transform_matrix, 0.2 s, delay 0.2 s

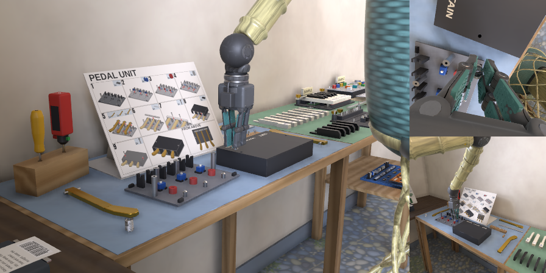R 608 -166 101, 0 0 -100, -100 -7 0, 14. Camera -124 826 432, 62 -74 -26, -76 -65 0
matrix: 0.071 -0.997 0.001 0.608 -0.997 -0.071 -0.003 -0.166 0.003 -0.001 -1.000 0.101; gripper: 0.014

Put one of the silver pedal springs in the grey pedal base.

matrix: 0.072 -0.997 0.002 0.606 -0.997 -0.072 0.001 -0.113 -0.001 -0.002 -1.000 0.079; gripper: 0.011
